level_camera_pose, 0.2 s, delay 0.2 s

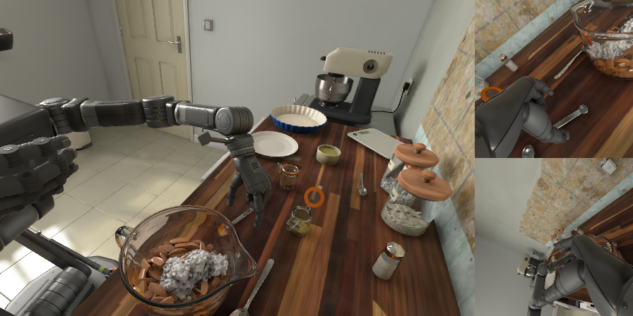R -233 133 240, 34 -7 94, 94 12 -33, 96, tips 15 -12 123, 21 106 124, 4 106 125, -13 107 122, -28 104 102. L 37 432 432, -15 98 -14, -68 0 73, 52, tips 15 -2 124, 15 -94 125, 6 -44 74, -10 -40 66, -22 -39 60. Camera 1385, 3 54 84, 100 -5 0
R442533310534493594594512467096t500500500i500500500m500500500r500500500l500500500 L509608358485598486432500573052t500500500i500500500m500500500r500500500l500500500

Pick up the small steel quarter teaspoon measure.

L509610359485598486430500572026t501483482i501521482l499500500
